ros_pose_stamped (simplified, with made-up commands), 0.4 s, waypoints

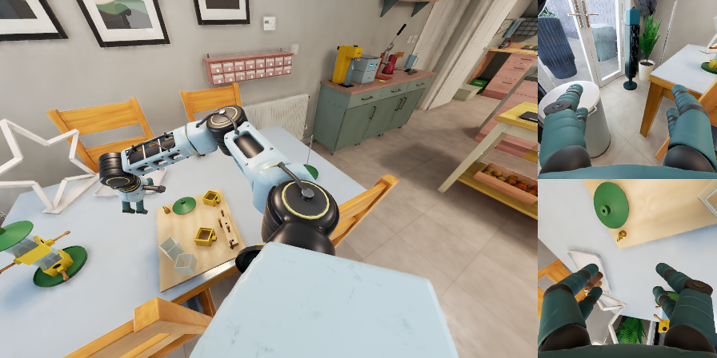R 612 -375 206, 39 -25 -89, -26 90 -36, 74, tips 19 -45 131, 19 45 131, -19 45 131, -19 -45 131. L 488 431 171, 96 -9 -26, -9 -100 0, 112, tips 19 66 131, 19 -66 131, -19 -66 131, -19 66 131. Base. Head -75 43. Camera 74 -80 689, 18 -71 -68, -97 -25 0
right_pose: {position: {x: 0.6119, y: -0.3749, z: 0.2065}, orientation: {x: -0.163, y: 0.958, z: -0.161, w: 0.174}}
right_gripper: {position: 0.0740}
right_thumb: {thumb_x: 0.0186, thumb_y: -0.0452, thumb_z: 0.1309}
right_index: {index_x: 0.0186, index_y: 0.0450, index_z: 0.1312}
right_middle: {middle_x: -0.0186, middle_y: 0.0450, middle_z: 0.1312}
right_ring: {ring_x: -0.0186, ring_y: -0.0451, ring_z: 0.1312}
left_pose: {position: {x: 0.4876, y: 0.4314, z: 0.1707}, orientation: {x: 0.794, y: -0.035, z: 0.607, w: 0.028}}
left_gripper: {position: 0.1117}
left_thumb: {thumb_x: 0.0186, thumb_y: 0.0660, thumb_z: 0.1311}
left_index: {index_x: 0.0186, index_y: -0.0661, index_z: 0.1310}
left_middle: {middle_x: -0.0186, middle_y: -0.0661, middle_z: 0.1310}
left_ring: {ring_x: -0.0186, ring_y: 0.0660, ring_z: 0.1311}
base: {forward: 0.0000, left: 0.0000, turn_left: 0.000}
head: {pan: -1.318, tilt: 0.743}

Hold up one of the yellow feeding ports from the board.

right_pose: {position: {x: 0.5762, y: -0.4319, z: 0.1790}, orientation: {x: -0.366, y: 0.891, z: -0.267, w: 0.021}}
right_thumb: {thumb_x: 0.0186, thumb_y: -0.0451, thumb_z: 0.1304}
right_index: {index_x: 0.0186, index_y: 0.0450, index_z: 0.1307}
right_middle: {middle_x: -0.0186, middle_y: 0.0450, middle_z: 0.1307}
right_ring: {ring_x: -0.0186, ring_y: -0.0450, ring_z: 0.1307}
left_pose: {position: {x: 0.4875, y: 0.4315, z: 0.1708}, orientation: {x: 0.794, y: -0.035, z: 0.607, w: 0.028}}
left_thumb: {thumb_x: 0.0186, thumb_y: 0.0661, thumb_z: 0.1310}
left_ring: {ring_x: -0.0186, ring_y: 0.0662, ring_z: 0.1310}
base: {forward: -0.0002, left: -0.0002, turn_left: 0.000}
